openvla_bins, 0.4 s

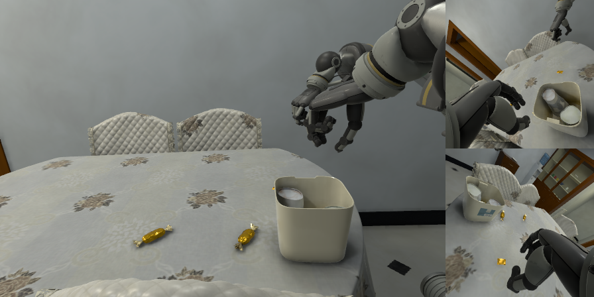R 256 -70 837, 6 95 31, -87 20 -45, 16, tips 13 19 90, 14 58 90, 5 37 61, -9 34 55, -18 33 49. L 176 -9 444, 1 89 45, 64 34 -69, 20, tips 13 -25 103, 19 -57 105, 5 -58 104, -8 -34 55, -18 -33 50. Camera 413, -6 -95 -31

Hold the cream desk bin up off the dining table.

107 167 137 125 91 115 71 128 129 128 128 128 128 128 128 128 128 128 128 128 128 128 127 150 143 139 179 151 93 128 128 129 128 128 128 128 129 129 128 129 127 129 128 129
